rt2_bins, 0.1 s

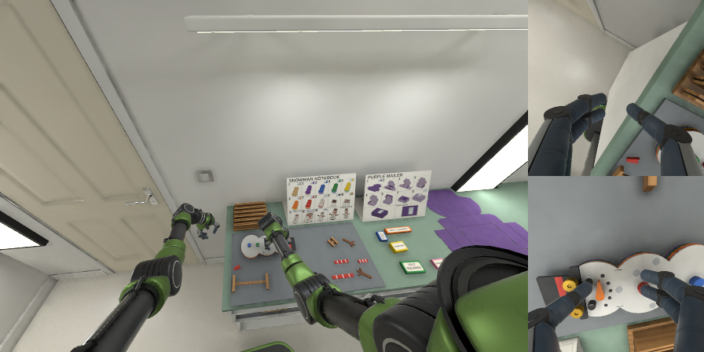R 552 -179 914, 2 12 -99, 13 98 12, 63, tips 0 -40 140, 12 40 141, -12 40 141. L 681 158 949, 0 0 -100, 27 -96 0, 28, tips 0 23 145, 12 -22 147, -12 -22 146. Base. Camera 115 -17 1849, 72 -16 -68, -21 -98 0

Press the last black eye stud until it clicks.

0 129 128 131 128 128 128 122 128 128 128 128 128 128 128 128 128 128 128 128 128 128 128 198 128 128 128 128 128 128 128 128 128 128 128 128
